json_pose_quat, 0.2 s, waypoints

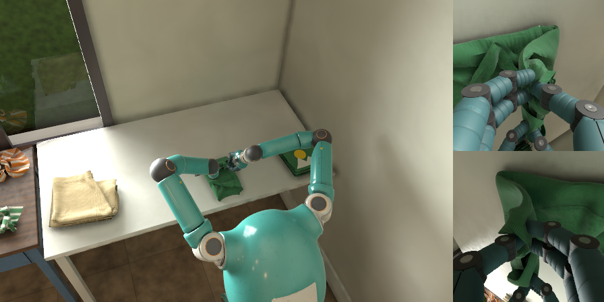R 557 -60 108, 51 25 -82, -85 -2 -53, 0, tips 0 -10 145, 12 4 145, -12 5 147. L 552 40 108, 51 -22 -83, 85 1 53, 0, tips 0 10 145, 12 -1 145, -12 -2 147. Base. Camera -531 457 1608, 59 -27 -76, -37 -93 4
{"right": {"position": [0.557, -0.060, 0.108], "rotation": [0.276, -0.706, 0.643, -0.110], "gripper": 0.000, "thumb": [0.000, -0.010, 0.145], "index": [0.012, 0.004, 0.145], "middle": [-0.012, 0.005, 0.147]}, "left": {"position": [0.552, 0.040, 0.108], "rotation": [0.271, 0.693, 0.658, 0.114], "gripper": 0.000, "thumb": [0.000, 0.010, 0.145], "index": [0.012, -0.001, 0.145], "middle": [-0.012, -0.002, 0.147]}, "base": [0.000, 0.000, 0.000]}

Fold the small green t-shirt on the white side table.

{"right": {"position": [0.543, -0.061, 0.098], "rotation": [0.300, -0.703, 0.633, -0.124], "thumb": [0.000, 0.017, 0.128], "index": [0.012, -0.013, 0.136], "middle": [-0.012, -0.019, 0.134]}, "left": {"position": [0.538, 0.038, 0.098], "rotation": [0.295, 0.690, 0.648, 0.129], "thumb": [0.000, -0.016, 0.129], "index": [0.012, 0.016, 0.135], "middle": [-0.012, 0.020, 0.133]}}
